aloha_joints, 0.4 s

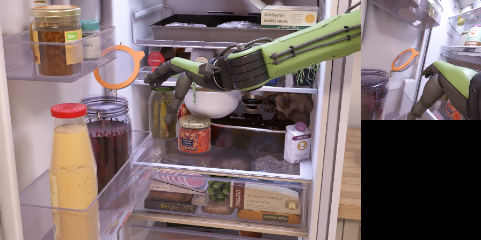R joints -19 89 115 -52 123, 542 -491 198, 65 -7 -75, 52 -68 51, 96, tips 15 -12 123, 21 106 124, 4 106 125, -13 107 122. Torso joints 847. Camera 275 517 480, 20 -93 -30, -98 -21 0
[-0.329, 1.553, 2.004, -0.916, 2.153, 1.00, 0.015, -0.012, 0.123, 0.021, 0.106, 0.124, 0.004, 0.106, 0.125, -0.013, 0.107, 0.122, 0.847]

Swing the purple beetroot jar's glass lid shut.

[-0.308, 1.550, 1.991, -0.896, 2.168, 1.00, 0.015, -0.012, 0.123, 0.021, 0.106, 0.124, 0.004, 0.106, 0.125, -0.013, 0.107, 0.122, 0.847]
